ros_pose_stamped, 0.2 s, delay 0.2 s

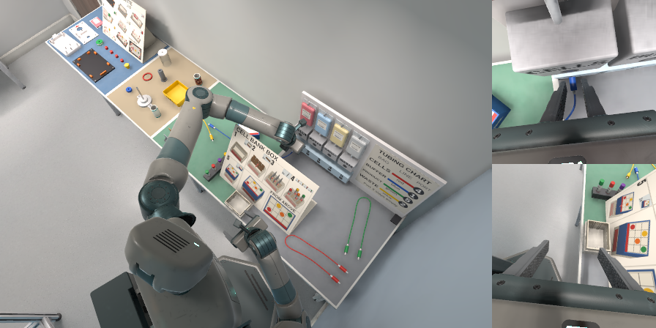R 250 183 962, -11 62 -77, 97 23 5, 104. L 654 356 915, 33 9 -94, 26 -97 -1, 32. Camera 190 -171 2148, 17 42 -89, 85 -52 -8
right_pose: {position: {x: 0.2505, y: 0.1829, z: 0.9625}, orientation: {x: -0.579, y: -0.743, z: -0.227, w: 0.248}}
right_gripper: {position: 0.1043}
left_pose: {position: {x: 0.6544, y: 0.3555, z: 0.9149}, orientation: {x: -0.976, y: -0.130, z: -0.171, w: 0.025}}
left_gripper: {position: 0.0315}

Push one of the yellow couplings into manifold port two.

right_pose: {position: {x: 0.2505, y: 0.1829, z: 0.9626}, orientation: {x: -0.579, y: -0.743, z: -0.227, w: 0.248}}
left_pose: {position: {x: 0.6218, y: 0.4210, z: 0.9508}, orientation: {x: -0.983, y: 0.010, z: -0.183, w: -0.001}}
